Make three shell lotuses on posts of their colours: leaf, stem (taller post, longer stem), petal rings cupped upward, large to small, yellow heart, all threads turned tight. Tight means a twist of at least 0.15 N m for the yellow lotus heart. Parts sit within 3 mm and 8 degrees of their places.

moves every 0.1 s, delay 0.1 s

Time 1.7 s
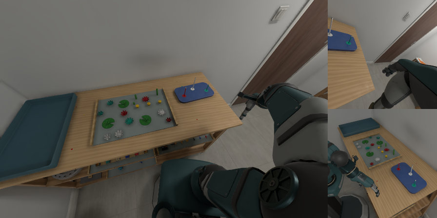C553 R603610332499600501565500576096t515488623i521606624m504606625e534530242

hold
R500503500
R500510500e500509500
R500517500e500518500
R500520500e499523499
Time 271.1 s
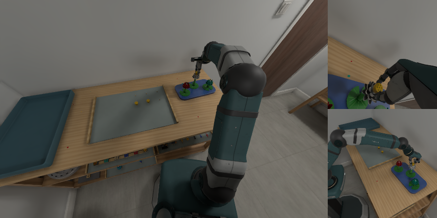C553 R560616422500600500511500599009t510528625i520559626m507545570e551546307

Rt504500500i496501500
Rt503497499i498503499
Rt502495499i499505499
Rt499497500i502504500
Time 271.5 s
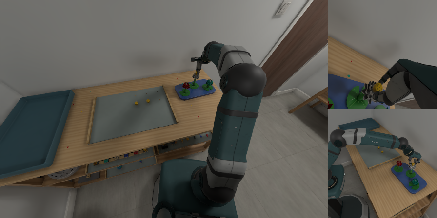C553 R560616422500600500511500599013t514525624i516562626m507545570e551546307

R500500500t492500500i507501500
Rt487504500i512497500
Rt487507500i513493500
Rt492508500i507493500
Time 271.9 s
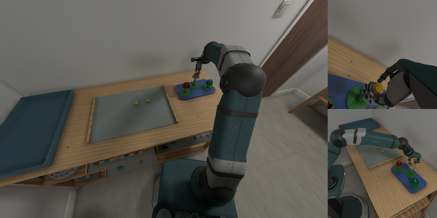C553 R560616422500600500511500599015t507524624i523563626m507545570e551546307

Rt501510500i499490499
Rt509513499i493487496
Rt511513498i492486495
Rt512508499i494489496
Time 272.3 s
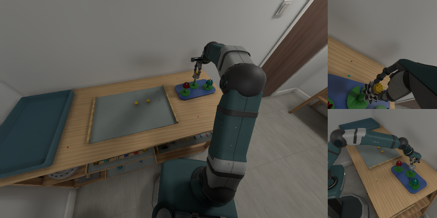C553 R560616422500600500511500599001t502534625i528555626m507545570e551546307

hold
Rt512508498i494489495
Rt512509498
Rt512510497i493489495
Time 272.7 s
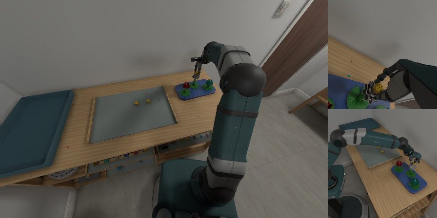C553 R560616422500600500511500599004t505531625i526557626m507545570e551546307

Rt512512496
Rt512513496i495487495
Rt511514496i497487495
hold
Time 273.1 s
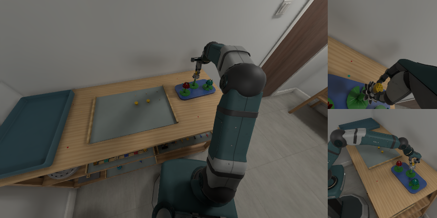C553 R560616422500600500511500599009t510528625i519559626m507545570e551546307

Rt503499499i498502499
Rt501496500i499505500
Rt500496500i501505500
Rt496498500i506503500
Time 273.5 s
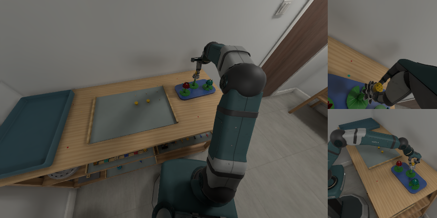C553 R560616422500600500511500599013t514525624i515562626m507545570e551546307

Rt490502500i511499500
Rt487506500i513494500
Rt489508500i509492500
Rt497509500i502491499
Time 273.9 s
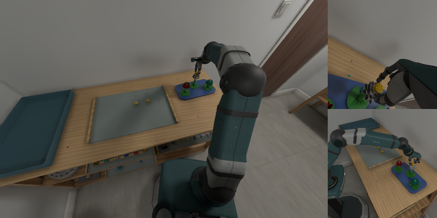C553 R560616422500600500511500599011t503527625i529561626m507545570e551546307

Rt506511499i495488497
Rt511513498i492486495
Rt512508499i493489496
Ri494490496
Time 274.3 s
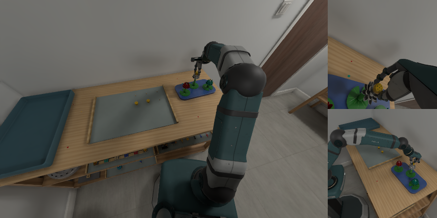C553 R560616422500600500511500599001t502534624i528555626m507545570e551546307

Rt512508499
Rt512509498i495489495
Rt513510497i494489495
Ri494489495
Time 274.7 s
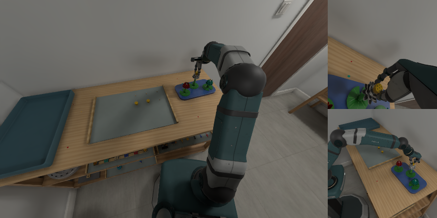C553 R560616422500600500511500599004t505531625i525556626m507545570e551546307

Rt513512496i494488495
Rt512513496
Rt511514496i497487495
Rt505499500i498501500
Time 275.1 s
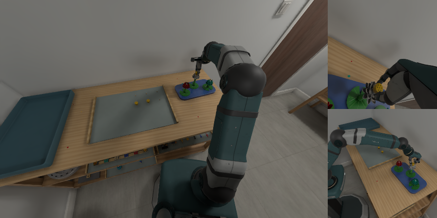C553 R560616422500600500511500599009t510528625i518559626m507545570e551546307

Rt503497500i500504500
Rt502496500i501505500
Rt498497500i503503500
Rt492500500i508500500
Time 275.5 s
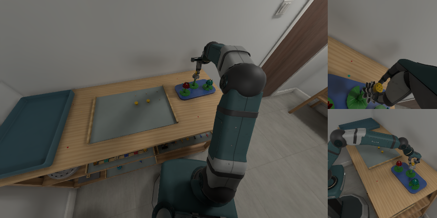C553 R560616422500600500511500599015t514524625i517564626m507545570e551546307

Rt488504500i512496500
Rt488507500i511493500
Rt494508499i505492499
Rt503511499i498490498
